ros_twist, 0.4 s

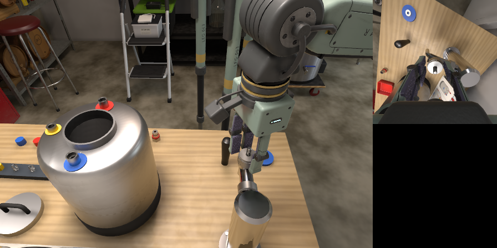R 542 -422 205, 0 0 -100, 99 -14 0, 42. Base. Camera 744 -640 553, -66 31 -69, 46 89 -4

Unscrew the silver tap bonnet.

twist: {linear: {x: 0.000, y: 0.001, z: -0.001}, angular: {x: 0.00, y: 0.00, z: -2.08}}
gripper: {position: 0.042}
cmd_vel: {linear: {x: 0.000, y: 0.000}, angular: {z: 0.000}}
